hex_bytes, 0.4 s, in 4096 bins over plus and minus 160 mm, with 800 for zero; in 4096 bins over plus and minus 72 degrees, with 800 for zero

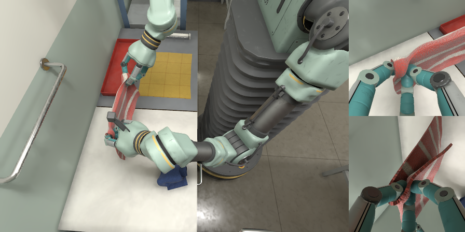R -169 513 429, -57 75 -33, 76 33 -56, 1, tips 0 -6 147, 7 8 147, -5 7 147. L -181 513 223, -68 60 42, 20 -39 90, 0, tips 0 5 148, 11 -7 148, -5 -2 148. Base. Camera 1556, -1 88 48, 100 1 0

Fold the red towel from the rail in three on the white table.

977A507D47A1833830B0B8008008008008008008008008005697CA7448127C07DAA59800800800800800800800800800800800800
